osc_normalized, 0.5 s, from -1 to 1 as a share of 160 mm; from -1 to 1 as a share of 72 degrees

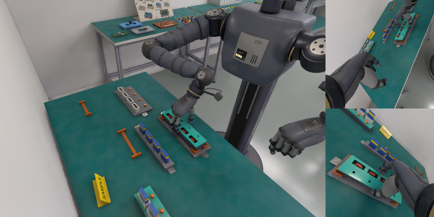R 450 -39 45, -1 1 -100, 99 -14 -1, 55, tips 15 10 125, 24 80 125, 6 81 125, -10 42 56, -22 42 51. L 410 317 183, 0 1 -100, -74 67 1, 27, tips 15 -18 124, 15 -76 125, 7 -43 74, -10 -40 66, -21 -39 59. Base. Camera 919 356 646, -51 -57 -64, -75 66 1

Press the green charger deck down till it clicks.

[0.003, 0.003, 0.086, -0.008, -0.007, 0.000, -0.26, 0.002, -0.018, 0.001, 0.001, 0.020, 0.001, 0.000, 0.021, 0.002, 0.003, -0.003, 0.015, -0.002, -0.006, 0.016, 0.000, 0.000, 0.000, 0.000, 0.000, 0.000, 0.44, 0.000, 0.000, 0.000, 0.000, 0.000, 0.000, 0.000, 0.000, 0.000, 0.000, 0.000, 0.000, 0.000, 0.000, 0.000, 0.000, 0.000, 0.000]
